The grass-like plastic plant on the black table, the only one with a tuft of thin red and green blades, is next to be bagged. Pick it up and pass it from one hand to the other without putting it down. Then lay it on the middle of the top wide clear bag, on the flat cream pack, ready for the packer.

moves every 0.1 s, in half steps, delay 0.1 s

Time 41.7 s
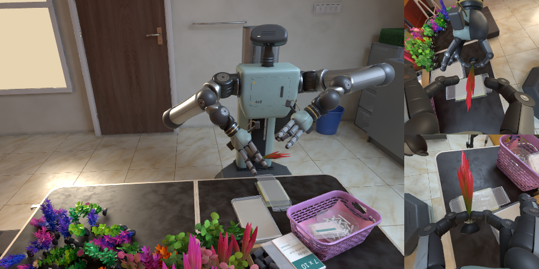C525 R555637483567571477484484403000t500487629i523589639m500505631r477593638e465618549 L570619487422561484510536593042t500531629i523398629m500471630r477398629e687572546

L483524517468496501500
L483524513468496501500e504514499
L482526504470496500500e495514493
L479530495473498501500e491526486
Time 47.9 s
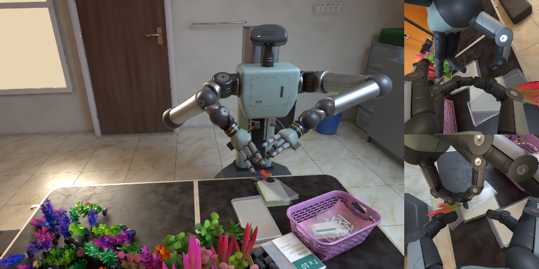C525 R555637483567571477483484403050t500466631i523601631m500533632r477602629e465618549 L560634482423547458506572570000t500511629i523417643m500497630r477417643e684583541

R501486502e501490497 L501486502i500495497r500495497e499490498
R501472502e502474499 L501472502i500497498r500497498e499476498
R501460502e502460499 L501460502i500498498r500498498e499462498
R501450502e503454497 L503450501i500498499r500498499e500456500
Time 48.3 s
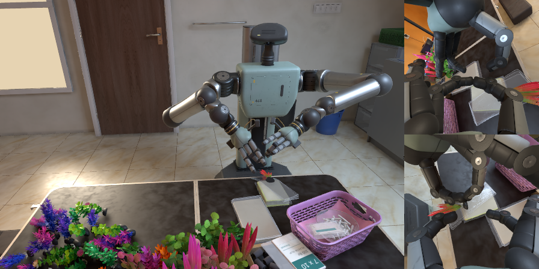C525 R555633483567571477483484403050t500465630i523601631m500533632r477602629e465615549 L560631482423547458506572570000t500511628i523411640m500496630r477411640e684580541

R501446502e504454494 L503446501e500454500
R503448501e502454495 L501448502e498456501
R503458501e503462497 L501458502e497462499
R501462502e502464499 L501462502e499466498
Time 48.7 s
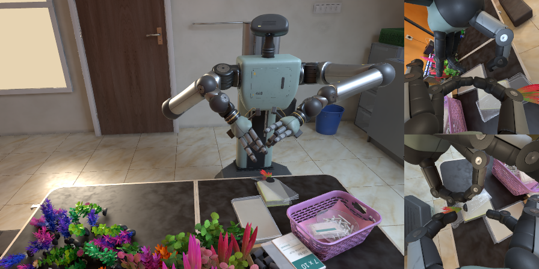C525 R555622483567571477484484403050t500465630i523601631m500533632r477602629e465605548 L560620482423547458506572570000t500511628i523409638m500496630r477409638e685570541

R501460502e502462499 L501460502e499462498
R501458502e502460499 L501458502e499460498
R501456502e502458499 L501456502e499460498
R501456502e502456499 L503456501e499458498
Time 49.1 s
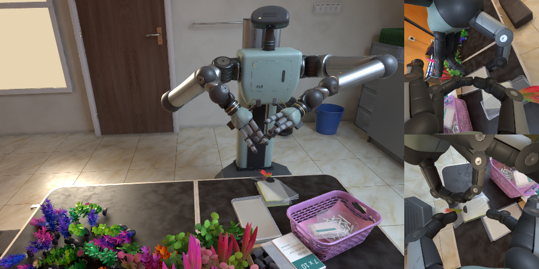C525 R555614483567571477483484403050t500465630i523601631m500533632r477602629e465596548 L560612482423547458506572570000t500511628i523409638m500496630r477409638e684561541

R501464502e501460502 L503466503e499462498
R501478504e501476502 L501480502e497476499
hold
L501498502
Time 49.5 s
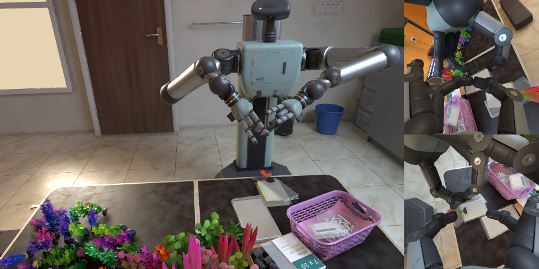C525 R555606483567571477483484403050t500465630i523601631m500533632r477602629e465588549 L560604482423547458506572569000t500511628i523409638m500496630r477409638e684553541

hold
R503496501
hold
R501502502500502500500t500502499i500502498m500497499 L513498501t500500499i500499499m500500499r500499499
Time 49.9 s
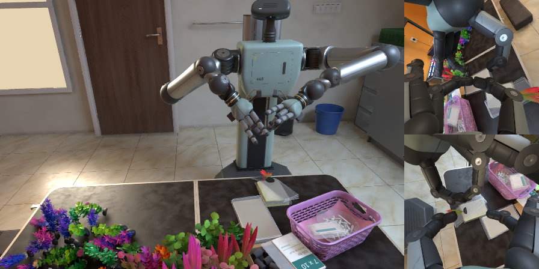C525 R555607483567571477483484403050t500465630i523601631m500533632r477602629e465588549 L560605483423548458506572570000t500511628i523409638m500496630r477409638e684553541

R497510503497510497500t500504499m500495499e485508518 L541504502t500507502i500495497m500492501r500495497
R496516506494518496500m500495499e472512534 L569514502503500501500t500515501i500490493m500481501r500490493
R495524510493524494500t500503499i500502498e469520543 L587528504507502502500t500518501i500489492m500477501r500489492
R495530510492528490500t500502499m500497499e468528552 L591544505512504504500m500482500
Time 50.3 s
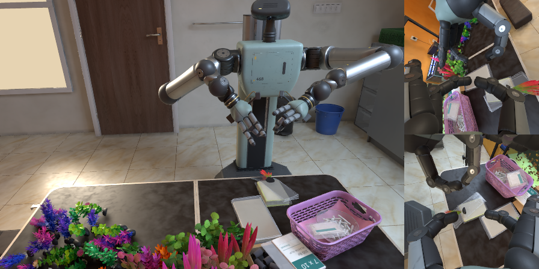C525 R555609483566569471476483404044t500468630i523601631m500529631r477602629e462589553 L568606483423548458506571570009t500516629i523404635m500490631r477404635e691554545

R495536508490530489500t500503500 L585560505519506506500
R493536509490532491500t500503500i500502498m500498499 L572572505524508506500
R493538511490534491500t500501500m500499500 L563584504528510507500m500499500
R495536510490534489500t500501500m500498500 L558588506531510508500e506536504
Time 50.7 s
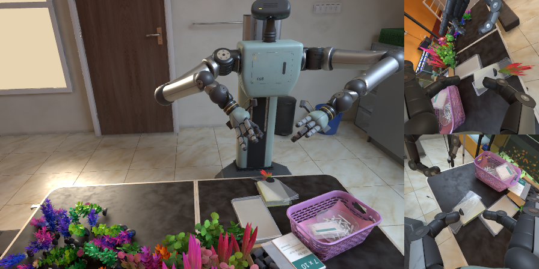C525 R553617484562562452454480413038t500471629i523600632m500527630r477602629e455595564 L586619484419550468506561579039t500529629i523398629m500472631r477398629e702562553

R498536511492534490500t500503499i500501499m500495499r500497503 L550582507529510509500
R504536516495534491500t500501500i500504496m500500501r500500499 L544574505526508507500
R508536516497534492500i500504496 L536560506521506505500
R513536519500536494500i500504496 L525542506514504503500
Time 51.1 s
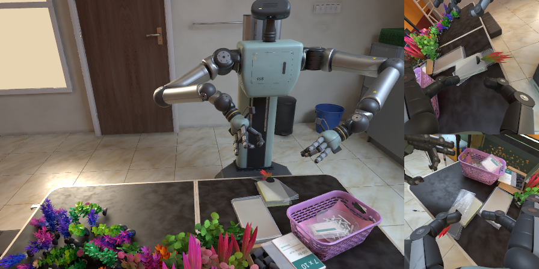C525 R552625486552555434432480430033t500473629i523599633m500524630r477601630e452601574 L598637485414549485509543590040t500530629i523398629m500472631r477398629e703570554

R518534521502536495500i500503498m500501500r500504496
R521534522504534494500r500504496 L501502502
R525532523507534495500i500504496r500504496e562582494 L500498500500500500500
R525530523507536495500i500502498e580602505
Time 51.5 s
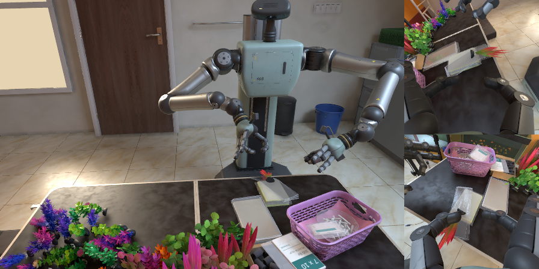C525 R556634491533555423413486453036t500472629i523601631m500526631r477599632e462616574 L601643486413549490510538592040t500530629i523398629m500472631r477398629e702573553

R527530520507536495500e570580504
R525530521507536495500e540528481
R523530521508534497500r500504496e521488452
R520528518506530498500e518474438
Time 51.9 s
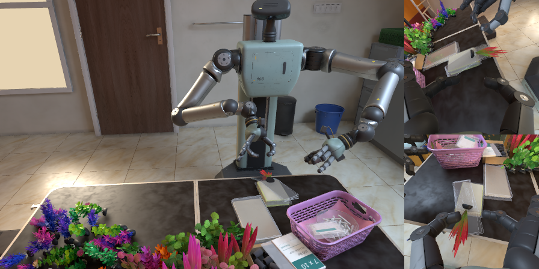C525 R561640494517558420404492474036t500472629i523603629m500526631r477599633e471626573 L601643486413549490510538592040t500530629i523398629m500472631r477398629e702573553

R516522515505526496500e519476442
R510516511504518499500r500504496e517484460
R505510509502508499500
R501502504 L499498503
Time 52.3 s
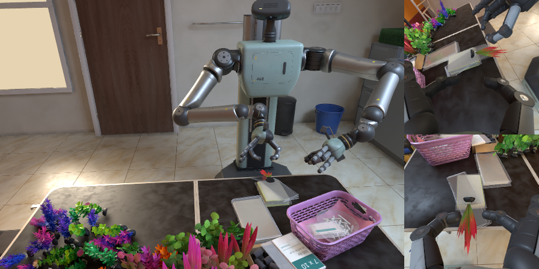C525 R564645498502561421400494493036t500472629i523603629m500526631r477598633e475620562 L601643486413549490510538592040t500530629i523398629m500472631r477398629e702573553

Rr500504496
hold
R501498502500500500500
hold
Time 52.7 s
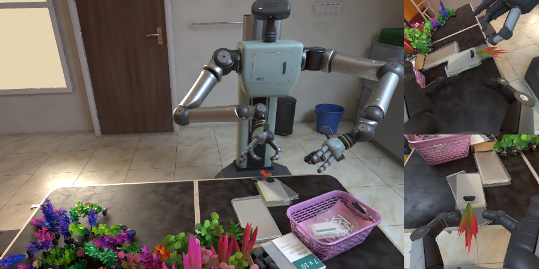C525 R564646498502561421400495493036t500472629i523603629m500526631r477598633e475620561 L601643486413549490510538592040t500530629i523398629m500472631r477398629e702573553

Rr500504496
L498500501
hold
hold
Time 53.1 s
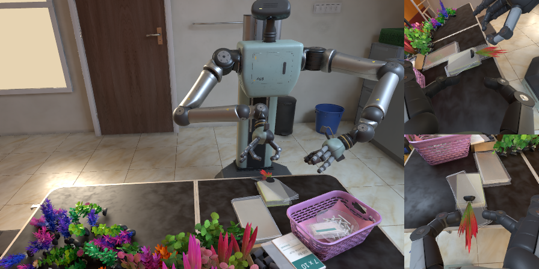C525 R564646498502561421400495493036t500472629i523603629m500526631r477598634e475620561 L601643486413549490510538592040t500530629i523398629m500472631r477398629e702573553

Rr500504496
R500500500t500499500m500501500
R502512495499500498500t500497500m500503500e495484487
R506530487500500496500e492466473
R505544479500500494500t500498500e494458466
R505550479500500494500r500504496e500466470
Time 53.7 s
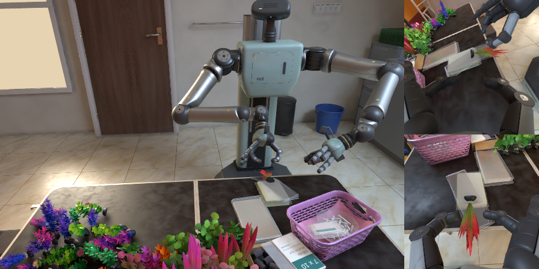C525 R565649496503561421400496493039t500471629i523603629m500528631r477597634e474616558 L601643486413549490510538592040t500530629i523398629m500472631r477398629e702573553

R505548483500500496500e506478476
R502544489
R502536493
R500528496499500498500r500504497
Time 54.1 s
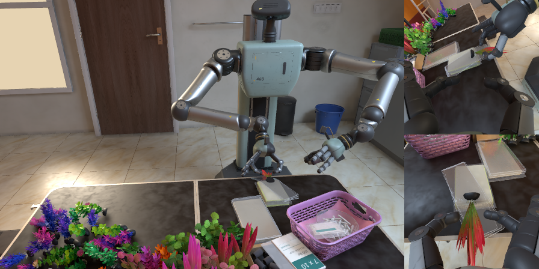C525 R566660492505561421400499494041t500470629i523603629m500529631r477597634e475609551 L601643486413549490510538592040t500530629i523398629m500472631r477398629e702573553

R500516500
hold
Rr500502498
Rr500502498
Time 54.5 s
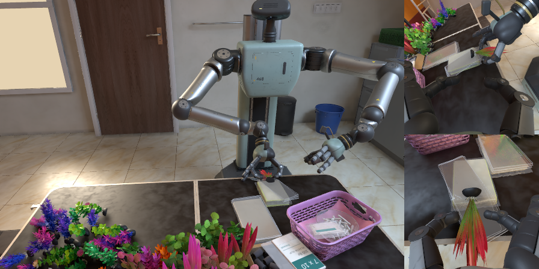C525 R566664491505561421400500493041t500470629i523603629m500529631r477599632e476607549 L601643486413549490510538592040t500530629i523398629m500472631r477398629e702573553

Rr500503497
hold
R498500501r500504496
R497502499r500505495
hold
R498500501r500506494
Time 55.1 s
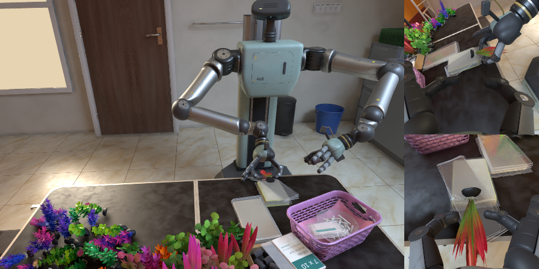C525 R566664491505561421400500494041t500470629i523603629m500529631r477599632e476608549 L601643486413549490510538592040t500530629i523398629m500472631r477398629e702573553

Rr500506494
Rr500506494
Rr500507493
R499498503501500502500r500503496
R497492503500498511500r500503496
R498490505497498516500r500503496
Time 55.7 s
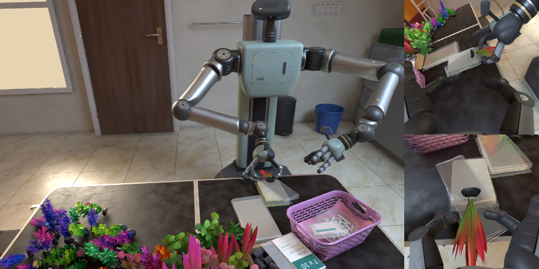C525 R566664491504562421400498493041t500470629i523603629m500529631r477601631e476608550 L601643486413549490510538592040t500530629i523398629m500472631r477398629e702573553

R499492503r500503497
R501496502501500504500r500502498
R499498503501500502500
R499500503
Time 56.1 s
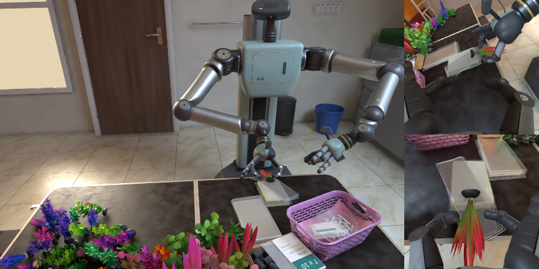C525 R565663491500562421401491493041t500470629i523603629m500529631r477600632e477608548 L601643486413549490510538592040t500530629i523398629m500472631r477398629e702573553

hold
Rr500502498
Rt500503500m500497500r500504497
Rt500506500m500495500
Rm500495500
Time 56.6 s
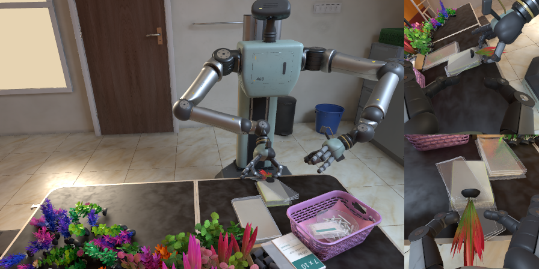C525 R565663491500561421401491493041t500470629i523603629m500528631r477599633e477608548 L601643486413549490510538592040t500530629i523398629m500472631r477398629e702573553

Rm500495500
Rt500503500m500495500
Rm500495500
Rt500503500m500495500
